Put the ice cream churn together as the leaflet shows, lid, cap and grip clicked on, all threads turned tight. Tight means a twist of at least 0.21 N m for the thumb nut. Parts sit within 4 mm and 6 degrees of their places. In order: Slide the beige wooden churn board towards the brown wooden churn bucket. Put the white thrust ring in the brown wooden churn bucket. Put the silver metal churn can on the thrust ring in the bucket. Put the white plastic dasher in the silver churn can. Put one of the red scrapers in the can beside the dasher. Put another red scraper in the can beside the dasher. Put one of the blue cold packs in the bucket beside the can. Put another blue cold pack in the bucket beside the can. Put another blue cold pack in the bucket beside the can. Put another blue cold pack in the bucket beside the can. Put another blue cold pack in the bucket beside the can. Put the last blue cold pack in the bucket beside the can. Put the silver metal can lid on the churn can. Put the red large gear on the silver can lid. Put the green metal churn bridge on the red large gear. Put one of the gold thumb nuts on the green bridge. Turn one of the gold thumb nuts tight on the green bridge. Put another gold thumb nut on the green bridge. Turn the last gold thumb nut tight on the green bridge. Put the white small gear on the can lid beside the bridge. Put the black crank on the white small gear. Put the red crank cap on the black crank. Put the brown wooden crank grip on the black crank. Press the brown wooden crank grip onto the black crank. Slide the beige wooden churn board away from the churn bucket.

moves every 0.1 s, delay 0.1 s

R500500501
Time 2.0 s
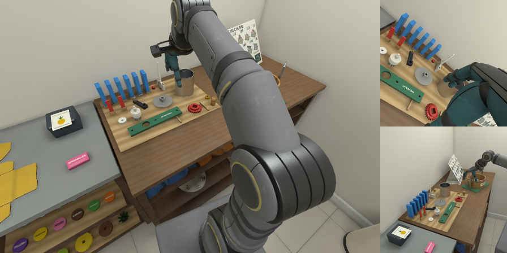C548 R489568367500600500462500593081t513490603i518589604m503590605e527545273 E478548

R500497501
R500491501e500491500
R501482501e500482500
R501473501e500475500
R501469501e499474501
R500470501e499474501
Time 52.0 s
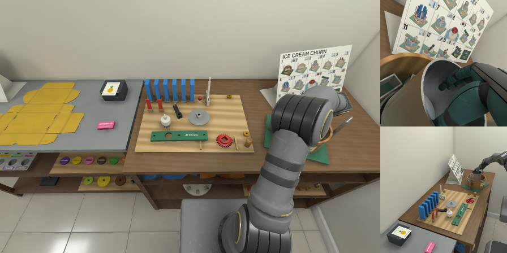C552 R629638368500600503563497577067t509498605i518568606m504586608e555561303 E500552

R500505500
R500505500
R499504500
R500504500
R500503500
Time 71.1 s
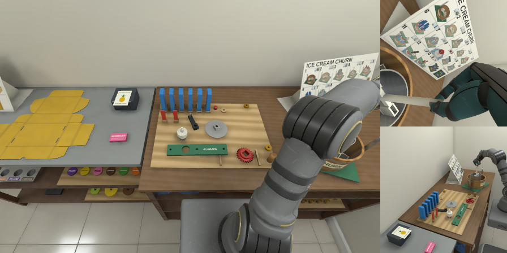C552 R651610350548586483534499594000t513532605i514546605m505538553e555554294 E500552

R500528501
R500524500
R499518500
R500510500
R500504500
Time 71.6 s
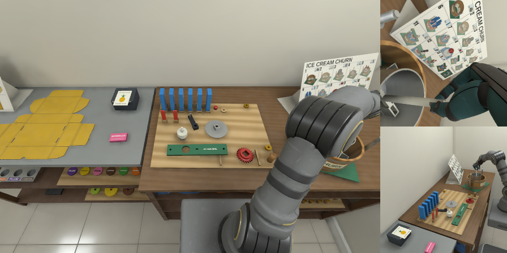C552 R651622350548586483534499594000t513532605i514546605m505538553e558555295 E500552

hold
hold
hold
R500501500500501500500
R501502500
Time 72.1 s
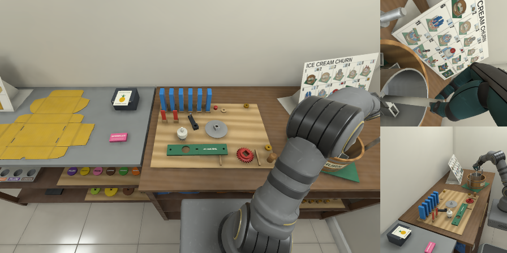C552 R651623350548586483534499594000t513532605i514546605m505538553e558555295 E500552

R501504500
R501505500
R501505500
R501505499
R500504500
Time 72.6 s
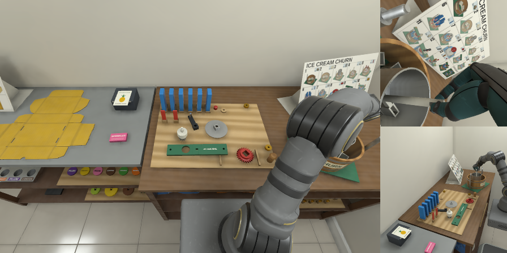C552 R651624350548586483535499594000t513532605i514546605m505538553e558556295 E500552

R499505500
R499505500
R500505499
R500504499
hold
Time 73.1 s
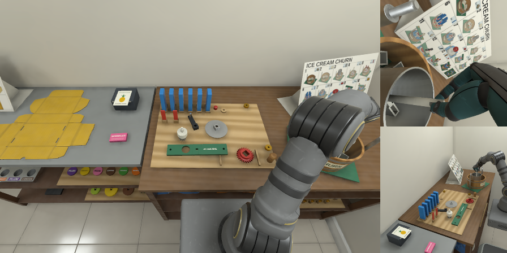C552 R651627349548586483535499594000t513532605i514546605m505538553e559556295 E500552

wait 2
Rt501507498i501494498
Rt500502499i500498499
Rt500499500i500501500
Rt500499500i500501500
Rt500498500i500502500
Rt501497500i500502500
Rt500494500i499506500m500500501
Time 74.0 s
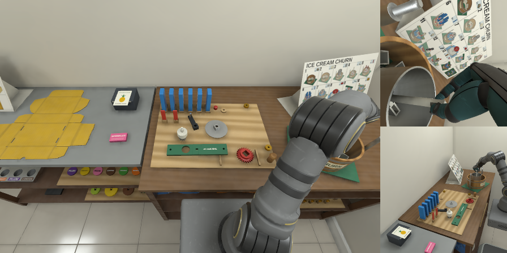C552 R651627349548586483535499594000t512530605i513548606m505538553e559556295 E500552

Rt500495500m500500503
Rm500499505
Rm500497505
Rm500499505
Rm500500504
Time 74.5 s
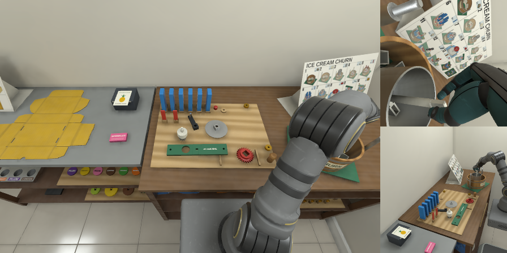C552 R651627349548586483535499594007t512525605i513554606m506536558e559556295 E500552

R500499500m500501503
R500493500
R500485500m500500502
R500473501
R500465501
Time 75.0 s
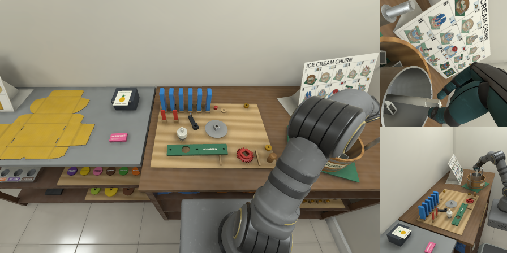C552 R651624349548586483535499594008t512525605i513554606m506536562e559556295 E500552

R500459500
R500458500
R500458500
R501459500
R500465500
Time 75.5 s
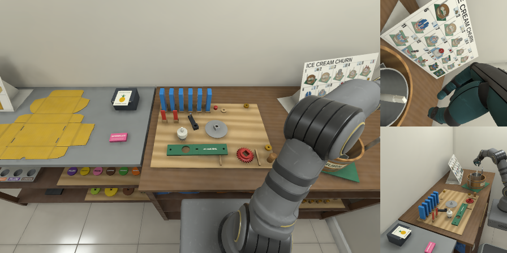C552 R651607349548586483535499594008t512525605i513554606m506536563e555554293 E500552

R500473501e497500501
R500484500
hold
hold
hold
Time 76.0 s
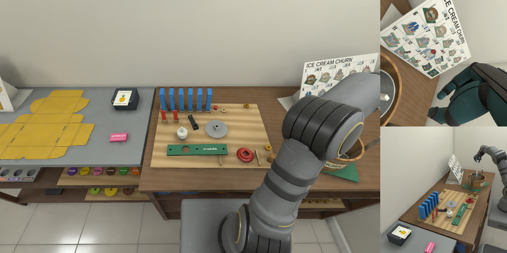C552 R651598349548586483535499594008t512525605i513554606m506536563e554553292 E500552

R500501501
R497502504500500501500
R489507512500500503500
R477514525500499505500e498501503
R461522539500497508500e497501503
R445528550500496510500e496501504
R427533559500495513500e493502506
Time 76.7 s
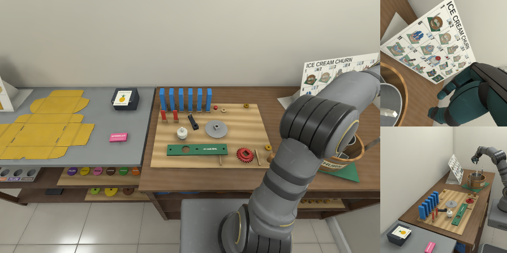C552 R644602356544588484534501594008t512525605i513554606m506536563e554554294 E500552

R410535564500494514500e491503507
R394535565500493514500e489503508
R380531562501493513500e488502507
R367526557502493513500e487502506
R357518548503492513500e486502505
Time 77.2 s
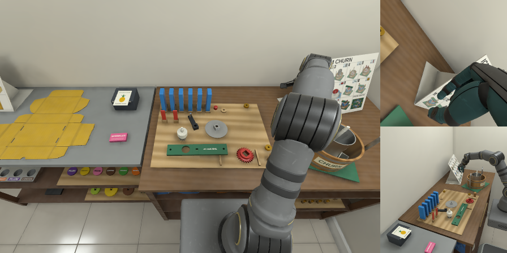C552 R604617383527595486525507597008t512525605i513554606m506536563e549555297 E500552

R352511537505492512500e485501504
R350502526507491512500e485500503
R353494514509492513500e486500501
R360487503510492514500e487500500
R371482493510492514500e488499499
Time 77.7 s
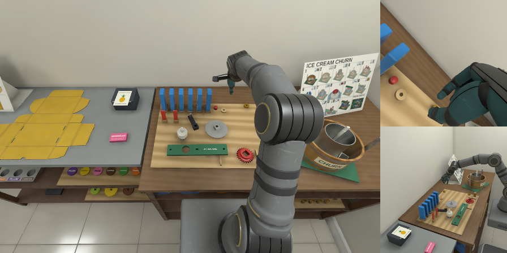C552 R541622398511599496512503599008t512525605i513554606m506536563e543555298 E500552

R386478487510493514500e489499498
R403477483508494513500e491499498
R423479483507495512500e493499498
R444483485505496509500e496499499
R467489490503497506500
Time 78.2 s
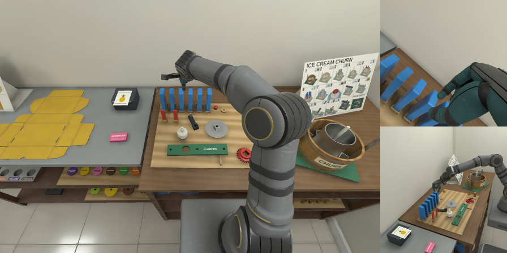C552 R491613394492599509503491600008t512525605i513554606m506536563e538555298 E500552

R485495495
R496498499
hold
hold
hold
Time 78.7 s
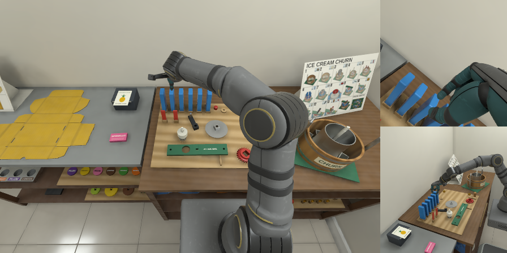C552 R482610391487598512500488599008t512525605i513554606m506536563e538555298 E500552

hold
hold
R502500500
hold
R502499500
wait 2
R501519500t500496500i500504500
R501538500501500501500
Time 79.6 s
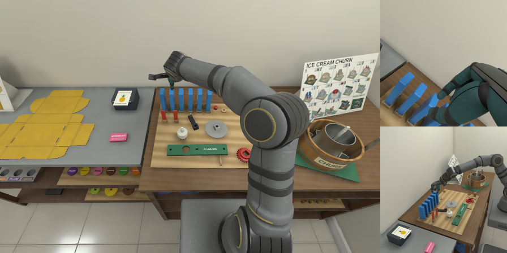C552 R483610391487598512501488599008t512525605i513554606m506536563e538555297 E500552

R501554500
R500555500
R500552500
R500545500
R501530499
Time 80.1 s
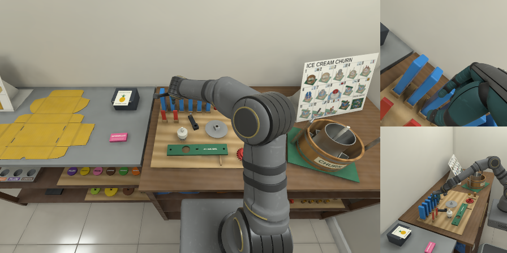C552 R483630391486598512501487599014t512521605i513558606m506536563e535557301 E500552

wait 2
R501500500
hold
R501501500
R501507499
R501514498500499500500
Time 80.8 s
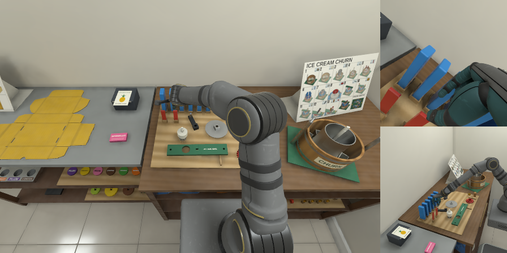C552 R483638391486598513501487599014t512521605i513558606m506536563e532559303 E500552

R500518498e498505506
R501518499
R501517499
R501517499
R500511499
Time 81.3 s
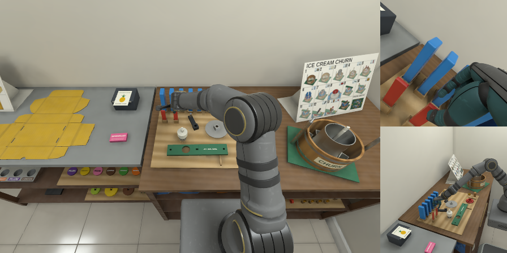C552 R483645391486598512500487599014t512521605i513558606m506536563e531561305 E500552

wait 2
R501500500
hold
Rt501504500i500496500
Rt500506500i500494500
Ri500494500
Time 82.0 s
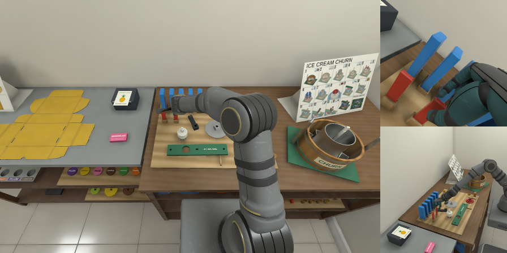C552 R483648390486598512500487599013t512521605i513557606m506536563e530562305 E500552

Rt500505500i500493500
Rt500505500i501493500
Rt500505500i501493500
Rt500505500i501493499
Rt500505500
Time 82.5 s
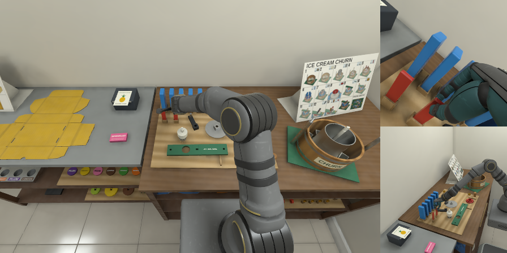C552 R483648390486598512500487599001t512529605i513548606m506536563e530562305 E500552

Rt501503499i501495499m500500499
Rt501507497i501492497m500500498
R501499500t501509496i502490496m500500497
R501493500t501510496i502490496m500500497
R501487500t501510497m500500497
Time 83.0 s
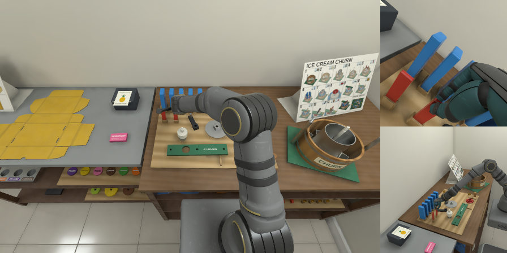C552 R483648390486598512500487599000t513531605i514545606m506536561e530562305 E500552

R501482501i501490497m500500497
R501481501
R501480500m500500497
R501482500
R501487500
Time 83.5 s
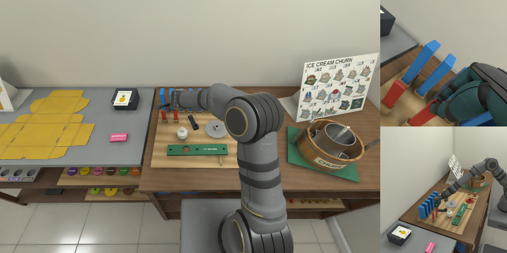C552 R482642390486598513500487599000t512531605i514545606m506536557e532560303 E500552

Rm500500498
hold
hold
R511494501m500501499
R523487501500501500500
